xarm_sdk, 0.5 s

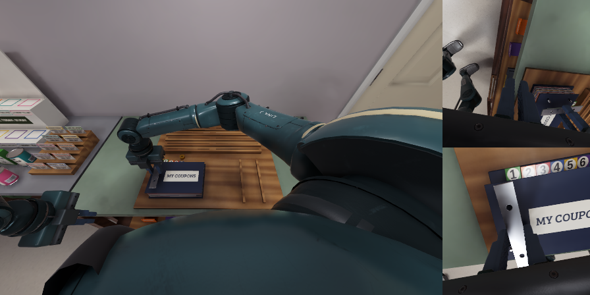R 507 -22 102, -1 0 -100, -52 -85 1, 23. L 421 186 153, 17 -23 -96, 79 -56 27, 7. Base. Head -35 49. Camera 93 -45 609, 54 -38 -75, -58 -81 0
right.set_servo_cartesian([507.3, -22.3, 101.6, 179.7, 0.4, -31.6])
right.set_gripper_position(179)
left.set_servo_cartesian([421.1, 185.8, 152.5, 164.4, 5.0, 53.4])
left.set_gripper_position(54)
base.move(0.0, 0.0, 0.0)
head.move(-35.5, 48.8)

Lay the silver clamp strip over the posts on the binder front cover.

right.set_servo_cartesian([520.7, -11.2, 95.0, 180.0, 0.0, -35.3])
right.set_gripper_position(2)
left.set_servo_cartesian([421.0, 185.7, 152.5, 164.4, 5.1, 53.4])
left.set_gripper_position(66)
